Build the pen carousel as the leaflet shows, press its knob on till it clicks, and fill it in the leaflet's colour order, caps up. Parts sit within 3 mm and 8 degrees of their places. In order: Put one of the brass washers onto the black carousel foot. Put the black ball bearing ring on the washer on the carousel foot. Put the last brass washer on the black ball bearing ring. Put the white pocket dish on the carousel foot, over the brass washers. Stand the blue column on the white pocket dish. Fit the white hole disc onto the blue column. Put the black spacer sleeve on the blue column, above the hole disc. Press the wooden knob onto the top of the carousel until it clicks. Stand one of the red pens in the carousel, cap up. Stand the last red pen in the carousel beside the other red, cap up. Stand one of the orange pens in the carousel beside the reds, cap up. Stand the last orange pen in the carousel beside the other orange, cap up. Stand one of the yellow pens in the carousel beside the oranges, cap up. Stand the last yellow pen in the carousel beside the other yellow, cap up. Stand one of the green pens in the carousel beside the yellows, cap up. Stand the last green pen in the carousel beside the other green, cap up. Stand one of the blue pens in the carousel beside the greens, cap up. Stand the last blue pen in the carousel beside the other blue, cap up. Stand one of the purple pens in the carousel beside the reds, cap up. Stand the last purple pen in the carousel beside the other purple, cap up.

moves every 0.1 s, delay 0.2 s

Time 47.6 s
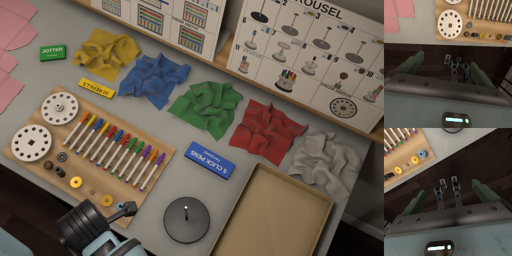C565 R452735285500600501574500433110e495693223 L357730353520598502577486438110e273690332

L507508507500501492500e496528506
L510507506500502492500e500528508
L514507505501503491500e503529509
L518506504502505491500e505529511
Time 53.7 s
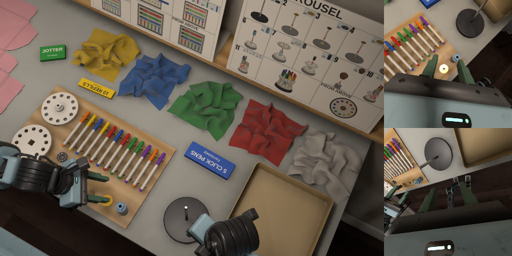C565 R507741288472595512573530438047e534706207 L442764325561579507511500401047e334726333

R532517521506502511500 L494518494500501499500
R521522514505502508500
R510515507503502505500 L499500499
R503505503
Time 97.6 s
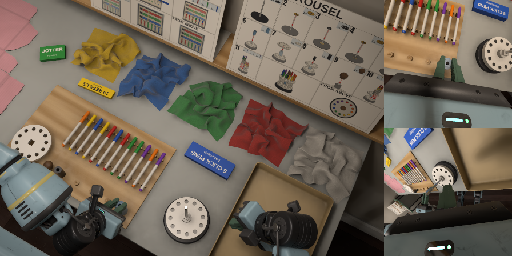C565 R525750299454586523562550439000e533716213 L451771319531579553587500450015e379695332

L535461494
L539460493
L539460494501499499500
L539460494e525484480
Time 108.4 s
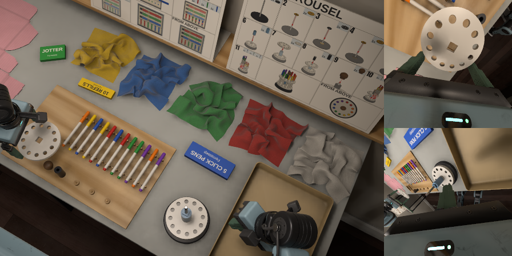C565 R525750299454586523562550439000e533716213 L384763362500600501476500403106e315709325

L544484478
L546489478e534483510
L547492477
L548493477500500499500
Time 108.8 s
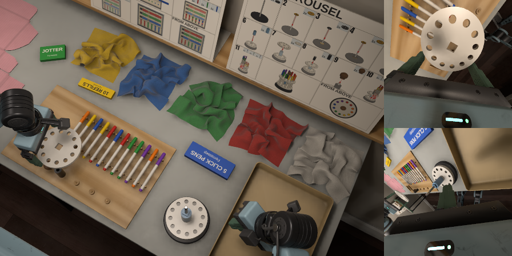C565 R525750299454586523562550439000e533716213 L402755353499600500476500403106e328702330

L548495476
L548494476e542487503
L549495476e546488501
L549494476e547491499
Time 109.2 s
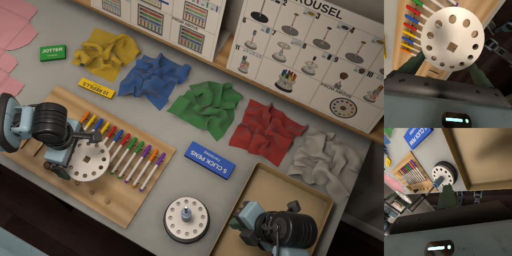C565 R525750299454586523562550439000e533716213 L423752343500600500476500403106e345696333

L549495476500499499500e547492496
L548495477e547493493
L548494477e547494490
L548494476e548496487
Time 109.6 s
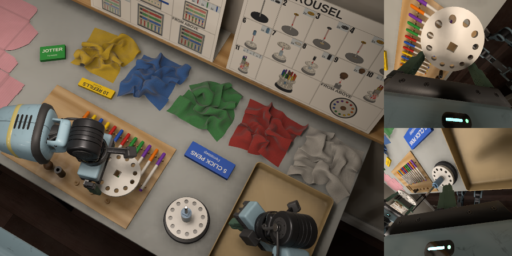C565 R525750299454586523562550439000e533716213 L445749333500600500477500403106e366692333

L548495476e547497484
L549495476e548500481
L549497476e548502478
L546501477e547505476
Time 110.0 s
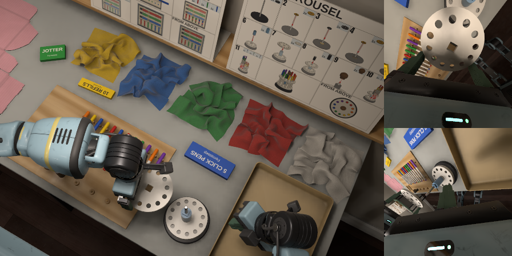C565 R525750299454586523562550439000e533716213 L466747323500600500477500403106e387690327

L538503482e537505478
L527505487
L514503493
hold
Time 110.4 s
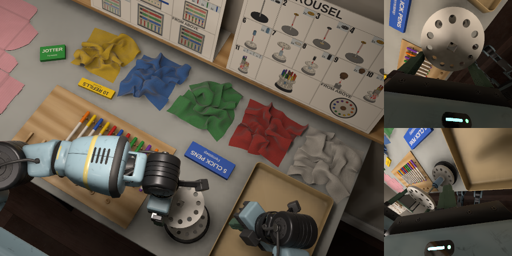C565 R525750299454586523562550439000e533716213 L484747314500600500477500403106e407691317

L500500501
hold
hold
hold
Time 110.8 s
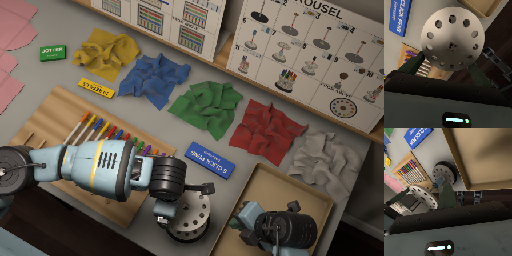C565 R525750299454586523562550439000e533716213 L487748313500600500477500403106e410692315

hold
L500501501500499500500
L500504501
L500507501
L500510500
L500516500
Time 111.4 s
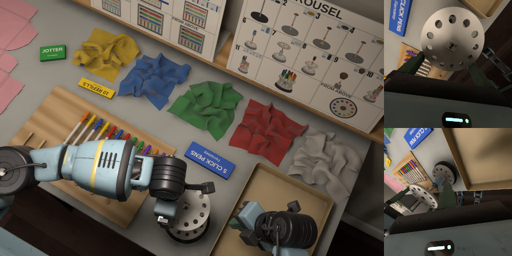C565 R525750299454586523562550439000e533716213 L487749313500600500478500403106e410693315

L500521500
L499524500
L500522500
L500517499
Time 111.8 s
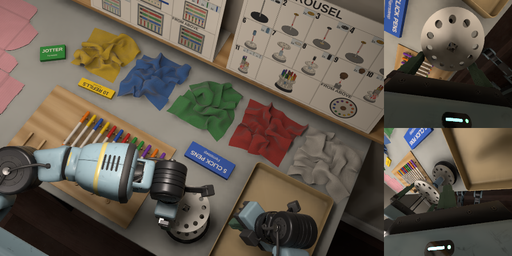C565 R525750299454586523562550439000e533716213 L487755313500600500478500403106e410696316

L500512499e502503500
L500509500
L500507500
hold
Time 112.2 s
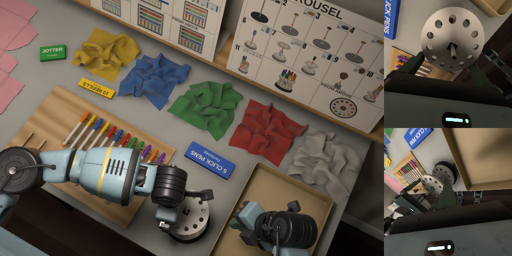C565 R525750299454586523562550439000e533716213 L486763313500600500478500403106e410700317

hold
hold
L500501500500500500510
hold
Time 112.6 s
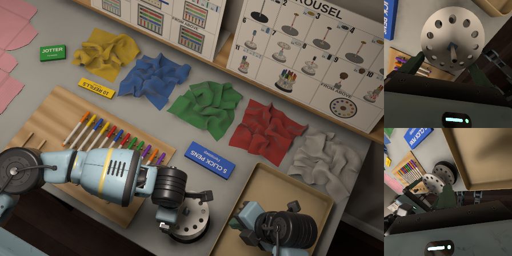C565 R525750299454586523562550439000e533716213 L486765313500600500478500403106e411701317

hold
hold
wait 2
L497494501
L493487502
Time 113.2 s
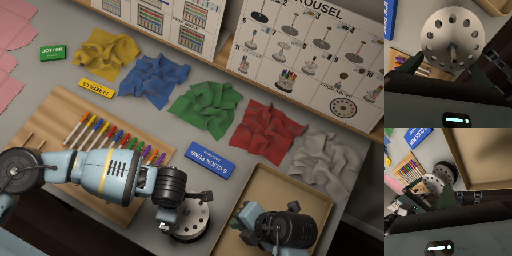C565 R525750299454586523562550439000e533716213 L486765313500600500478500403110e411701317

L489476503
L488467503
L487463504e484477502
L483466506499499498460
